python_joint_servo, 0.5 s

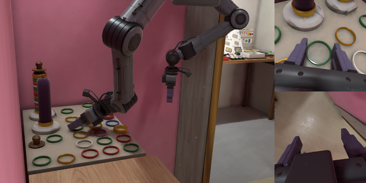R joints -55 9 -12 118 11 -63 5, 80 -215 39, 0 0 -100, 0 -100 0, 94. L joints 38 34 -121 78 46 -37 -103, 444 190 20, 81 -14 -57, -17 -99 0, 58. Torso joints 614. Base. Camera 28 1309 519, 14 -95 -29, -99 -15 3
right.servo_j([-0.956, 0.165, -0.217, 2.065, 0.184, -1.095, 0.096])
right.gripper.move(0.094)
left.servo_j([0.661, 0.596, -2.104, 1.355, 0.806, -0.647, -1.799])
left.gripper.move(0.058)
torso.move(0.614)
base.move(0.000, 0.000, 0.000)

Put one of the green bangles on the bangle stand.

left.servo_j([0.711, 0.666, -2.102, 1.511, 0.823, -0.699, -1.871])
left.gripper.move(0.054)
